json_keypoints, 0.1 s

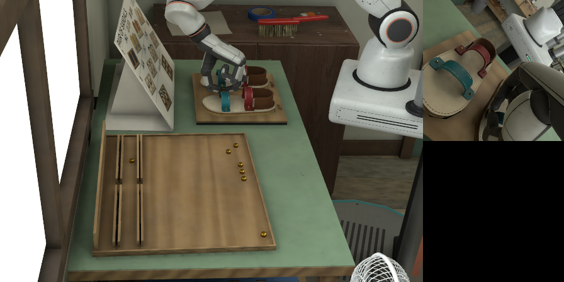R 498 170 36, -6 17 -98, -90 -44 -2, 0, tips 24 51 155, 26 79 157, 9 64 89, -14 61 80, -31 59 72. Base. Camera 86 1765 923, 23 -81 -54, -96 -29 4
{"arm": {"points": [505.5, 149.5, 154.3, 507.3, 174.5, 36.5, 489.4, 165.7, 36.1], "thumb": [24.5, 51.5, 154.7], "index": [25.9, 78.7, 156.9], "middle": [9.3, 64.0, 88.8], "ring": [-14.1, 61.4, 79.5], "little": [-31.1, 59.5, 72.2]}, "base": [0.0, 0.0, 0.000]}

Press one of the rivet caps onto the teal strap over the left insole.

{"arm": {"points": [505.7, 149.4, 154.4, 507.6, 174.5, 36.6, 489.7, 165.7, 36.2], "thumb": [25.2, 58.9, 150.5], "index": [27.1, 72.1, 152.8], "middle": [9.3, 64.1, 88.8], "ring": [-14.5, 61.1, 79.6], "little": [-30.3, 59.1, 72.8]}}
